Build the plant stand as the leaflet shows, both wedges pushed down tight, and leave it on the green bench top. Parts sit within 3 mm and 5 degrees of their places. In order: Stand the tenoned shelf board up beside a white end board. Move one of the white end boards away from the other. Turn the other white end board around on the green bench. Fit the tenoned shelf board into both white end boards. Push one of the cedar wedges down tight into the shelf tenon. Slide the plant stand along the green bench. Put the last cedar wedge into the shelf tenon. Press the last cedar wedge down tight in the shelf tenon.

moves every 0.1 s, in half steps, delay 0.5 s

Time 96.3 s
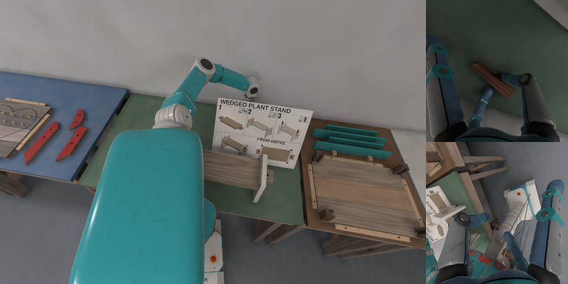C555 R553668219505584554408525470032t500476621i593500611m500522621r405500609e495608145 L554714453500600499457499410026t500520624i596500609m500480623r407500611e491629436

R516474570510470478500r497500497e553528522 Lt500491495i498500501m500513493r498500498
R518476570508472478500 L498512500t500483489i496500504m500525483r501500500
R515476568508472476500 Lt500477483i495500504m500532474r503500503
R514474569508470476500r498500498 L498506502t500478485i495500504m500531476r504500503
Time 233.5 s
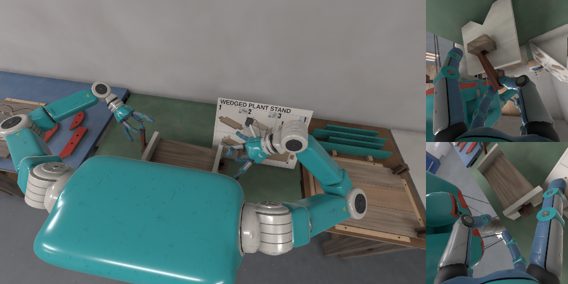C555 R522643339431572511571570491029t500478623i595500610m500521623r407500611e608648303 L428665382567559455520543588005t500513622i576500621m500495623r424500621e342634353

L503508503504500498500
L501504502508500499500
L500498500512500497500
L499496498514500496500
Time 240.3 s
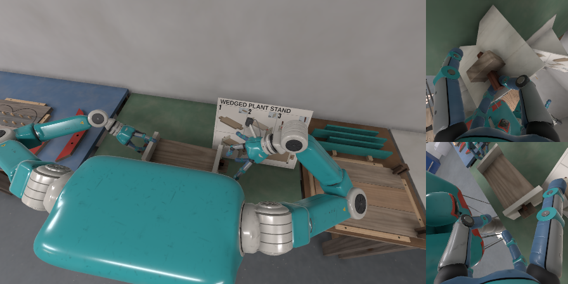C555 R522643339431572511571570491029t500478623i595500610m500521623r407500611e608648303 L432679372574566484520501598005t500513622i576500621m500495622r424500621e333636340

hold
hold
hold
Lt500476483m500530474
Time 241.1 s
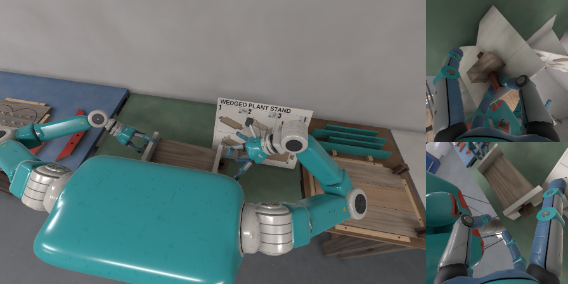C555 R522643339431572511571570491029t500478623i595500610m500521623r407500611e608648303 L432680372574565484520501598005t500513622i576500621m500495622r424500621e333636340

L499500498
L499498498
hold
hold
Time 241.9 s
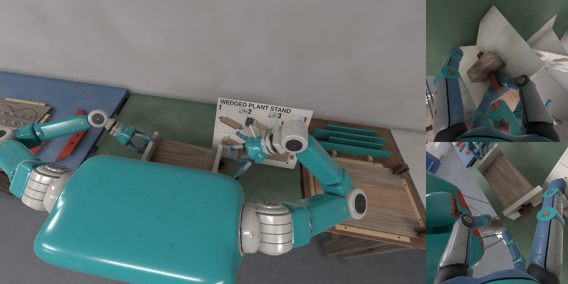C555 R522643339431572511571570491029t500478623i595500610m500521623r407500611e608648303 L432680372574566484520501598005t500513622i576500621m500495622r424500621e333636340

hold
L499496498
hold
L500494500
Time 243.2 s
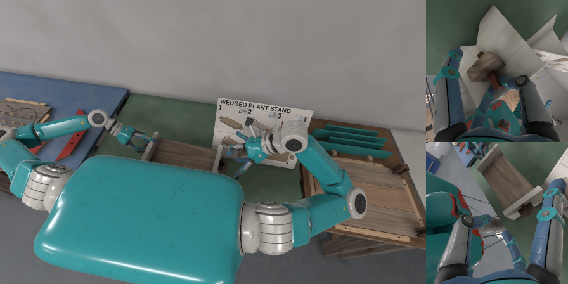C555 R522643339431572511571570491029t500478623i595500610m500521623r407500611e608648303 L432679372574566484520502598005t500513622i576500621m500494622r424500621e333636340

hold
L499494498
L499492498
L499492498
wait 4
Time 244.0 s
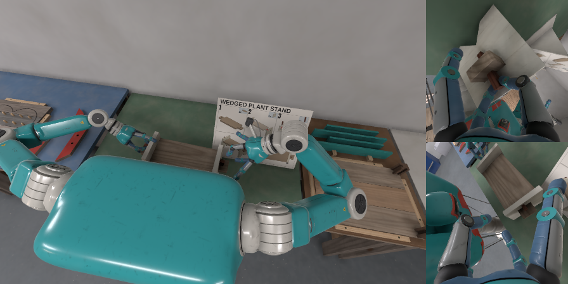C555 R522643339431572511571570491029t500478623i595500610m500521623r407500611e608648303 L432679372574566484520502598005t500513622i576500621m500494622r424500621e333636340

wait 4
L497498499
L497500499
L499500498
L500500500
L500502500
L501502497
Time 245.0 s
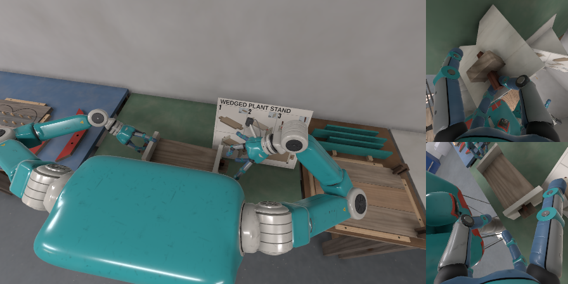C555 R522643339431572511571570491029t500478623i595500610m500521623r407500611e608648303 L432679372574566484520502598005t500513622i576500621m500494622r424500621e333635340

L501504497
L501506497
hold
L501506497
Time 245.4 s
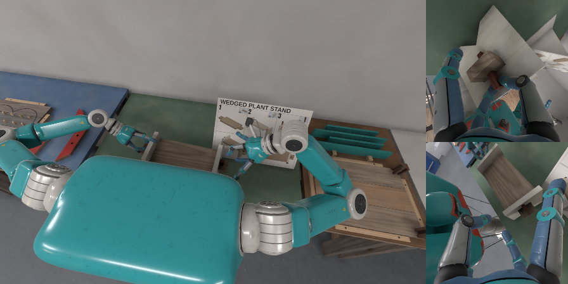C555 R522643339431572511571570491029t500478623i595500610m500521623r407500611e608648303 L432679372574566484520501598005t500513622i576500621m500494622r424500621e333636340

hold
hold
hold
hold
hold
hold
L499508498
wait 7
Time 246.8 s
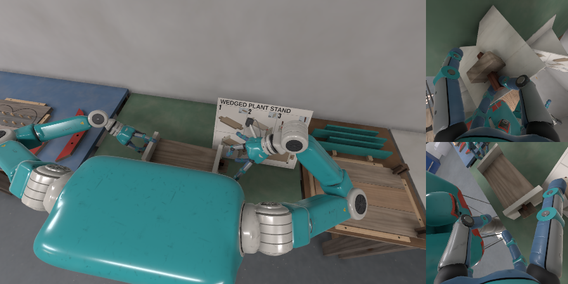C555 R522643339431572511571570491029t500478623i595500610m500521623r407500611e608648303 L432680372574565484520501598005t500513622i576500621m500494622r424500621e333636340

hold
R488504507504492494500t500505500i502500498m500496500r497500497 L501502497
R473512513507482491500 L501498497
R460516519510476487500t500503499m500496499
R455518521513472486500t500510495i499500500m500485493r498500499 L499498498
R451520523513470484500t500504499i502500498m500496499r497500497e453500579
R451522523513470484500t500508497i500500499m500490496r499500499
R450522521513470484500t500509496i499500501m500488494r503500503
R452520520513470484500t500495502i502500498m500506503r498500498
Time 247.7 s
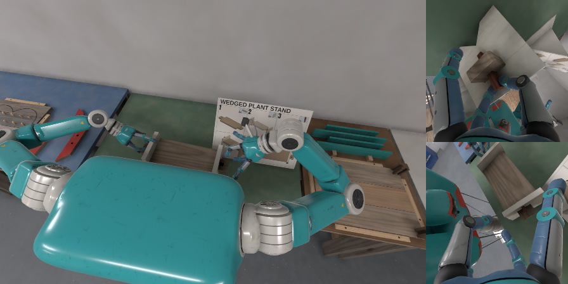C555 R519644340433574509574567497024t500482623i594500610m500519623r407500612e606648308 L432680372574566484520501598005t500513622i576500621m500494622r424500621e333636340

R453520522513470484500i505500496
R451520523515470483500
R450520521515470485500i505500495
R452522520513470486500i503500497
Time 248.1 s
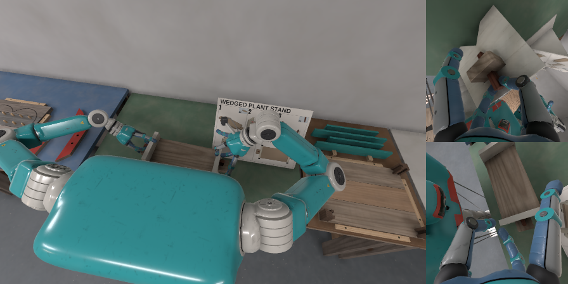C555 R509649345441581502580557520009t500488621i592500612m500511620r406500610e597647324 L432680372574566484520501598005t500513622i576500621m500494622r424500621e333636340

R452522520513470484500
R450522521513470484500i502500498
R452526520513472484500i502500498
R456530519512474486500
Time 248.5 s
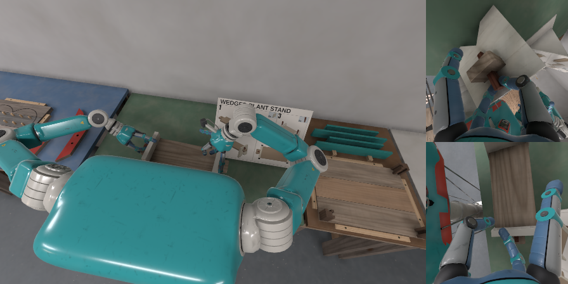C555 R498655351454589497578542546018t500484623i594500610m500515623r404500609e582644340 L432680372574566484520501598005t500513622i576500621m500494622r424500621e333636340

R458536518512474486500
R458542518512474486500i502500498
R459544517510476487500
R459544517511476489500i502500498
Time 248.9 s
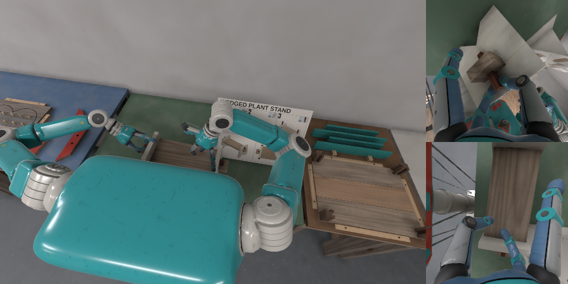C555 R489660355464593496571530564019t500484623i594500611m500517623r404500608e572642347 L432680372574566484520501598005t500513622i576500621m500494622r424500621e333636340

R459544517511476489500i502500498
R461542516511478489500
R472536512509484490500i502500498
R484530504504490494500i502500498
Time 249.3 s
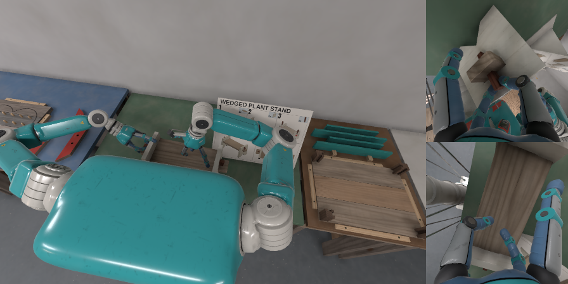C555 R478670359476597498557516580020t500484623i593500611m500517623r404500608e558641353 L432680372574566484520501598005t500513622i576500621m500494622r424500621e333636340

R494522500502496499500i502500498
R497518499
R500516500
R501516497i504500497
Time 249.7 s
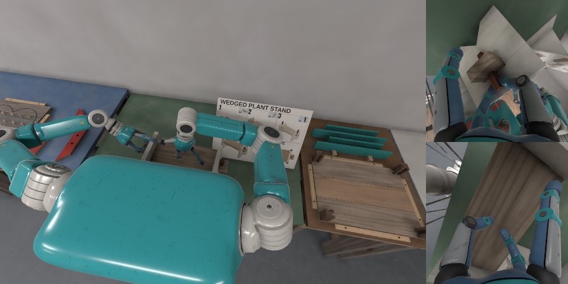C555 R471679363484599501545507589020t500484623i592500612m500517623r404500608e550642354 L432680372574566484520501598005t500513622i576500621m500494622r424500621e333636340

hold
Rt500502499i506500495m500499500
Rt500505498i503500498m500493498r502500502
Rt500510496i498500501m500487495r505500504
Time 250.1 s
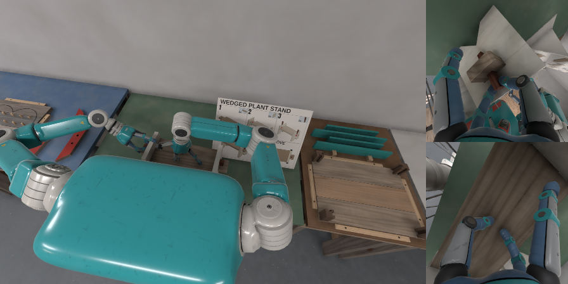C555 R469684364486599503541503591018t500484623i590500614m500516622r404500608e548643354 L432680372574566484520501598005t500513622i576500621m500495622r424500621e333636340

Rt500512494i494500505m500484492
Rt500509496m500489494r505500504
Rt500490505i504500496m500511505r501500501
R502508499t500488507m500513507r500500501 L501496497
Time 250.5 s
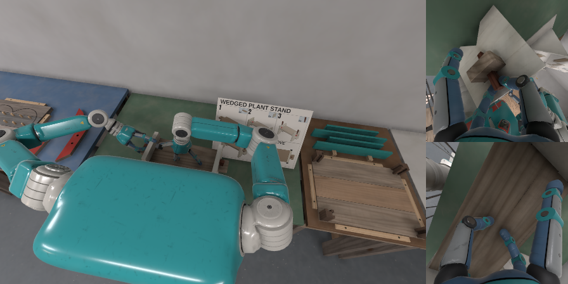C555 R469684364485599503541503591018t500484622i594500610m500515621r404500608e548643354 L432680372574566484520501598005t500513622i576500621m500495622r424500621e333636340

Rt500486507
R502510499t500485507i506500495m500512505
Rt500484507m500513506r499500500
R499498498500500500500t500483507i503500497m500514506r500500501 L500498500
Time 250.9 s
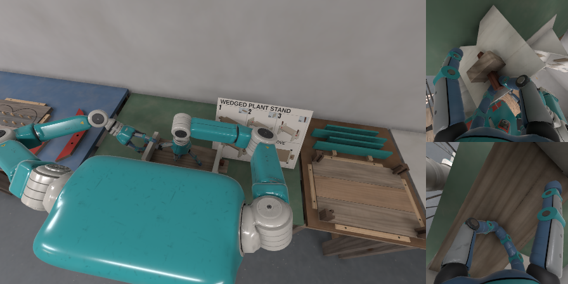C555 R469686364487599502541504591000t500494618i590500614m500504616r404500608e547644354 L432680372574566484520501598005t500513622i576500621m500495622r424500621e333636340

Rt500482507i502500498m500515507r499500499
Rt500485505m500513505r501500501
Ri503500497m500511504
Rt500492503m500511504
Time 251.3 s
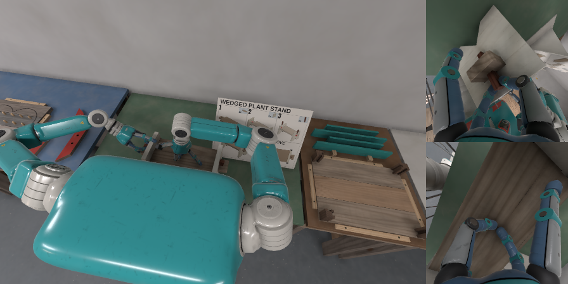C555 R469685364486599502541503591004t500491619i593500612m500508619r403500608e548644354 L432680372574566484520501598005t500513622i576500621m500495622r424500621e333636340

Rt500494502
R501512497t500496502i502500498
R501516497t500497502
R502522499t500498501
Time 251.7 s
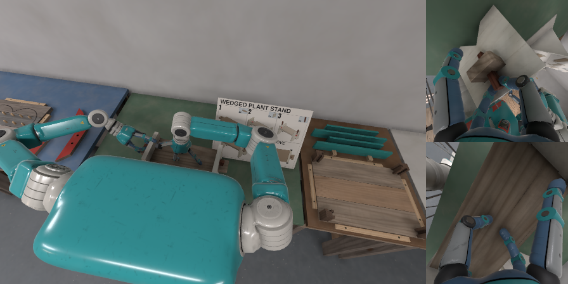C555 R469684364486599503541503591022t500480624i594500610m500516623r403500608e547643354 L432680372574566484520502598005t500513622i576500621m500494622r424500621e333636340

R502526499t500499501 L499496498
R502530499t500499501 L499494498
R502532499t500500501 L500492500
R502534499t500501501 L500490500
Rt500502500m500508504 L500490500
L500488500
Rt500503500
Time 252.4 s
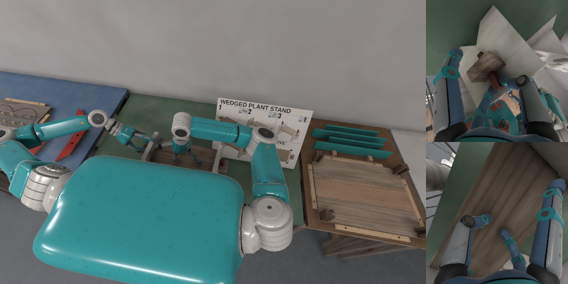C555 R469684364485599503541503591025t500479624i594500610m500518623r404500609e548643354 L432679372574566484520501598005t500513622i576500621m500495622r424500621e333636340

Ri503500497m500507505
Rt500504500 L500494500
Rt500504500m500506505
Rt500505499
Rt500506499
Rm500506504
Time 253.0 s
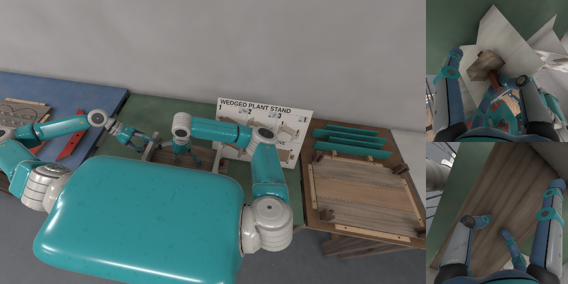C555 R469684364485599503541503591025t500480624i594500610m500519623r404500609e548643354 L432678372574566484520501598005t500513622i576500621m500495622r424500621e333635340

Rt500507498m500506504
hold
hold
Rm500507505 L501492502
L501486502
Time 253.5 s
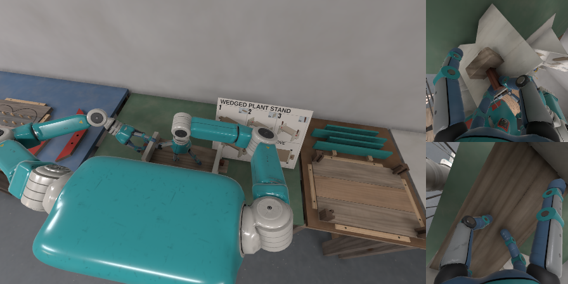C555 R469684364486599503541503591023t500481624i594500610m500518623r404500609e548643354 L432678372574566484520501598005t500513622i576500621m500494622r424500621e333635340

Rt500501500 L500482500
Rm500508506 L500482500
Rt500500501 L501488502
Rm500509506
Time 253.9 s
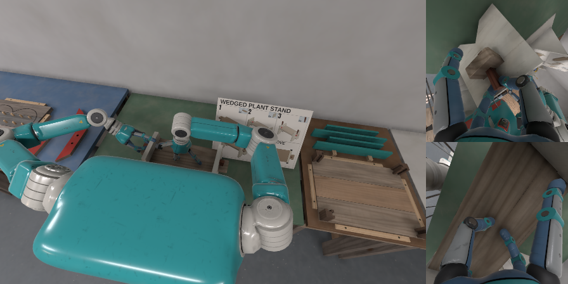C555 R469684364486599504541502591017t500486622i594500610m500516622r404500609e548643354 L432678372574566484520501598005t500513622i576500621m500494622r424500621e333635340

Rt500499501 L501504502
L500510500
Rt500498501m500510506 L500516500
L501518502
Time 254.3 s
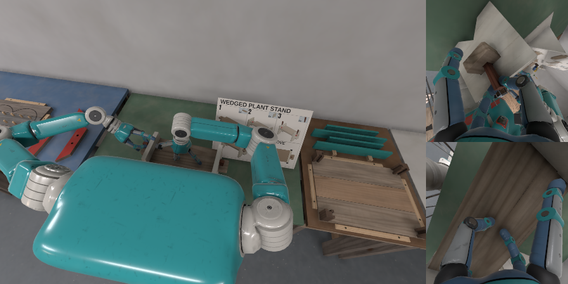C555 R469684364486599504541502591016t500486622i594500610m500516622r404500609e548643354 L432675372574566484520501598005t500513622i576500621m500494622r424500621e333633340

Rt500497501m500511506 L501514502
L500510500
Rt500497501m500512506 L500508500
Rt500497501 L500506500
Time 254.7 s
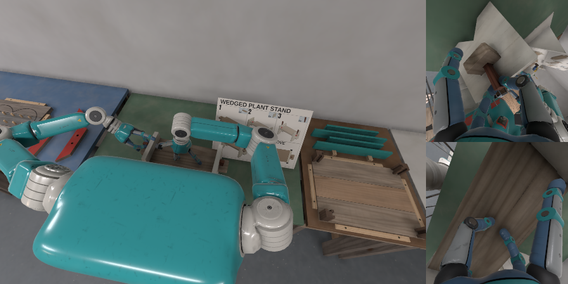C555 R469684365486599504541502591016t500486623i594500610m500515622r404500609e548643354 L432676372574566484520501598005t500513622i576500621m500495622r424500621e333634340

Rm500513507 L500506500
Rt500496502m500514507 L500506500
L500506500
Rm500515507 L500508500
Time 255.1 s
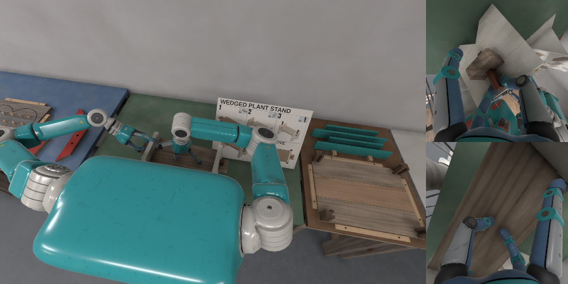C555 R469684365486599505541502591016t500485623i594500610m500515622r404500609e548643354 L432679372574566484520501598005t500513622i576500621m500495622r424500621e333635340

Rt500496502m500516507
hold
Rt500495502m500517507
Rm500518507
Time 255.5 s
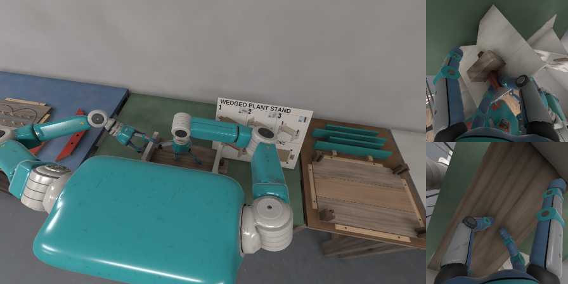C555 R469684365486599505541501591016t500484622i594500610m500514622r404500609e548643354 L432680372574566484520501598005t500513622i576500621m500495622r424500621e333636340

hold
Rt500495503m500519507
hold
Rt500494503m500520507
hold
Rm500520507
Rm500521507
Rt500493503 L500508500
L500510500
Rt500492503m500522507
hold
Rm500523507
Rt500491503
hold
Rm500524507
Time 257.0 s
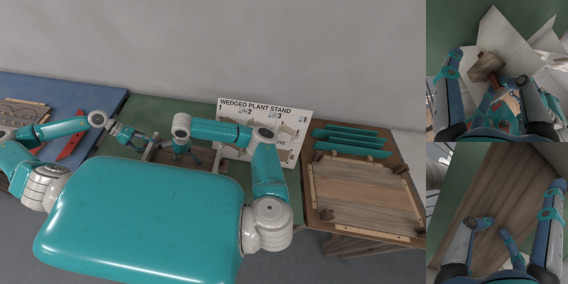C555 R469684365486599505541501591017t500485622i595500610m500515622r404500609e548643354 L432680372574565484520501598005t500513622i576500621m500495622r424500621e333636340

Rt500491503
hold
hold
Rm500524508 L500512500
Rt500491504 L500514500
hold
hold
Rm500524507
hold
Rm500525507
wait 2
L500510500
L500508500
L500506500
L500504500
L500502500
L500500500
L500498500
L500496500
Ri501500499 L500496500
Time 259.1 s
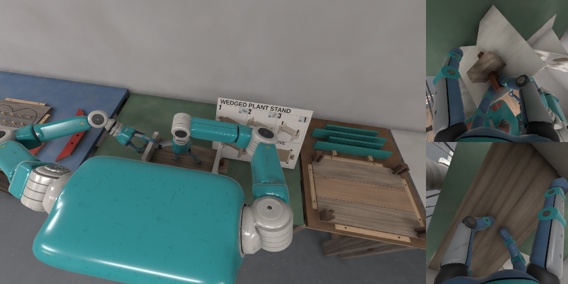C555 R469684364486599505541502591018t500484623i596500609m500516622r404500609e548643354 L432680372574565484520501598005t500513622i576500621m500495622r424500621e333636340

L500494500
hold
hold
hold
hold
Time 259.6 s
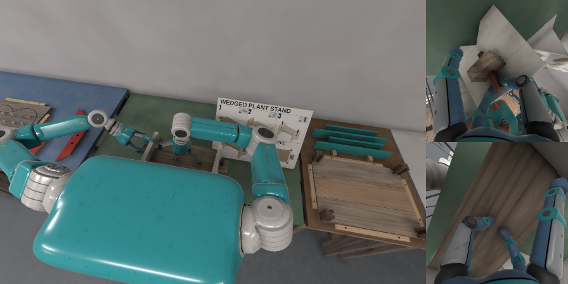C555 R469684364486599504541502591018t500484623i596500609m500516622r404500609e548643354 L432679372574566484520501598005t500513622i576500621m500495622r424500621e333636340

Rm500526507
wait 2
L501490502
L501482502
L501478502
Rt500490504 L501480502
L500488500
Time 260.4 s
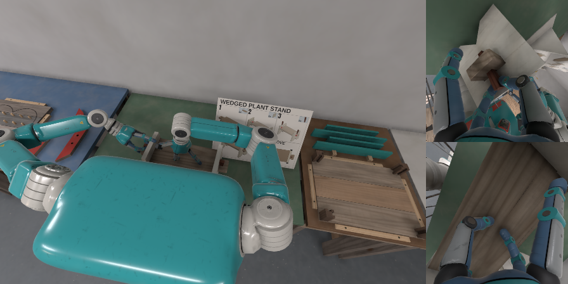C555 R469684364486599504541502591018t500484623i595500609m500516622r404500609e548643354 L432679372574566484520501598005t500513622i576500621m500494622r424500621e333636340

hold
L501506502
L501514502
L500518500
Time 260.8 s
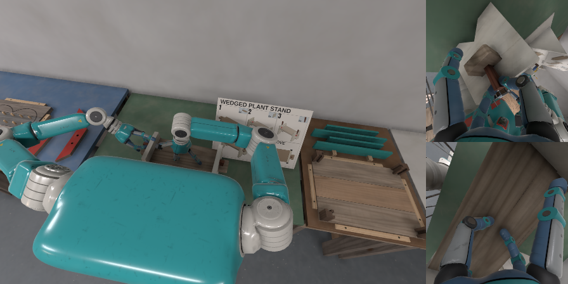C555 R469684364486599504541502591018t500484623i595500609m500516622r404500609e548643354 L432675372574566484520501598005t500513622i576500621m500494622r424500621e333634340

L500518500
L501514502
L501512502
L500510500
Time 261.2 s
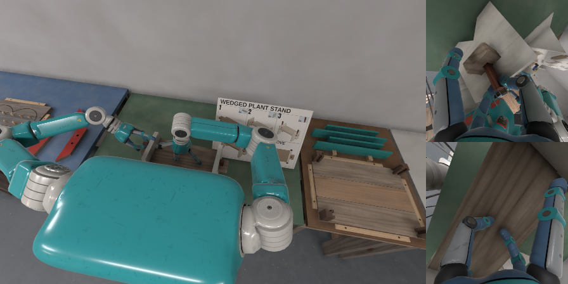C555 R469684364486599504541502591018t500484623i595500609m500516622r404500609e548643354 L432676372574566484520501598005t500513622i576500621m500494622r424500621e333634340

L500508500
L500508500
L500510500
L500512500
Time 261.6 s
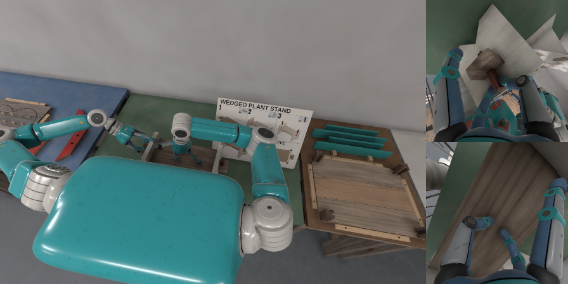C555 R469684364486599504541502591018t500484623i595500610m500516622r404500609e548643354 L432679372574566484520501598005t500513622i576500621m500494622r424500621e333636340

L500514500
Rm500526507 L500516500
L500518500
Lt500477485m500531472
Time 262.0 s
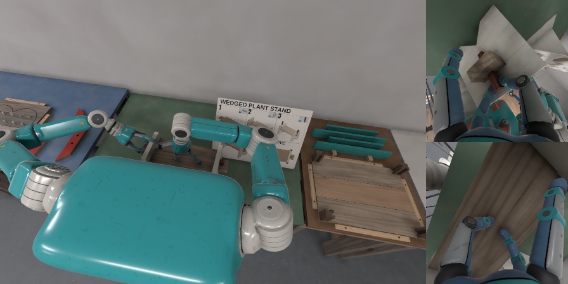C555 R469684364486599504541502591018t500484623i595500610m500516622r404500609e548643354 L432680372574565484520501598005t500513622i576500621m500495622r424500621e333636340

hold
hold
hold
hold
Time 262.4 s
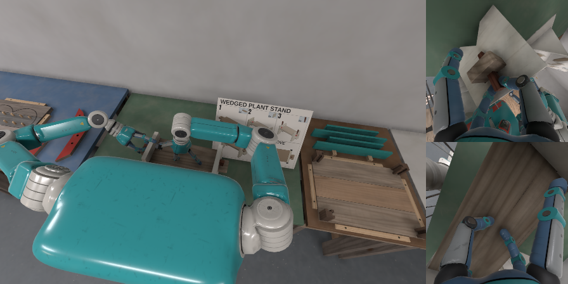C555 R469684364486599505541502591018t500484623i595500610m500516622r404500609e548643354 L432680372574565484520500598005t500513622i576500621m500495622r424500621e333636339

hold
Rt500489504
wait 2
R501526497
R501520497
R501514497
R502508499
R503504501t500495502
R503502503t500499500m500522505
R504502505t500505498m500520504
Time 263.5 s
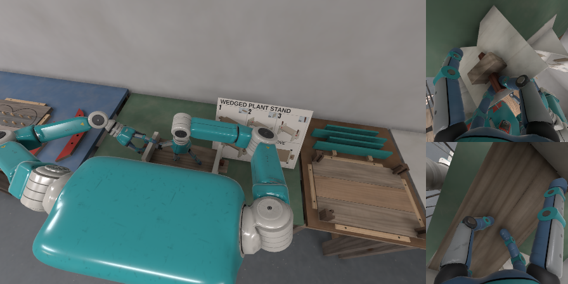C555 R469684364486599504541502591020t500483623i595500610m500517623r404500609e548643354 L432681372574565484520501598005t500513622i576500621m500495622r424500621e333637339

Rt500508497m500516503
Rm500512502
Rm500509502
Rt500502499m500507501
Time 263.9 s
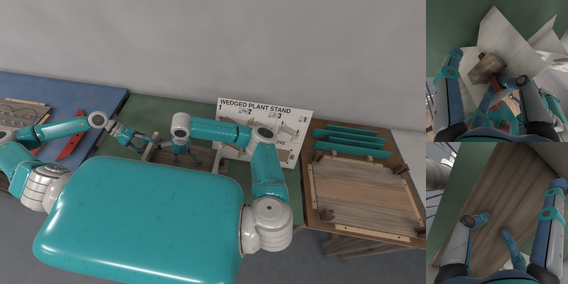C555 R469683363486599503541503591033t500475626i595500610m500521625r404500609e547643354 L432681372574565484520501598005t500513622i576500621m500495622r424500621e333637339

Rm500505501
Rm500503500
Rm500501500
Rm500500499
